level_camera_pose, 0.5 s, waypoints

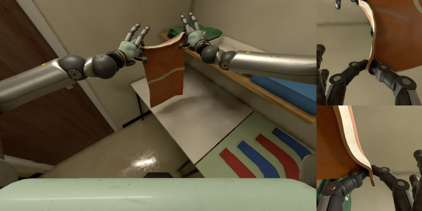R 147 240 685, -35 -4 94, -11 -99 -8, 0, tips 0 -10 144, 23 78 145, 0 7 148, -23 78 145. L -76 243 524, 43 14 89, -13 99 -9, 0, tips 0 10 145, 23 -78 145, 0 -7 148, -23 -78 145. Base. Head 0 53. Camera 1544, 0 80 60, 100 0 0
R537560421465496594489401492000t500500500i500500500m500500500r500500500 L481561381543514589487599491000t500500500i500500500m500500500r500500500 B500500500 E500500

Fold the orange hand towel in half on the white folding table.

R536561423465497594489401492000t500533478m500451458 L481561383540514591487599490000t500466477m500548458r500499500 E499500
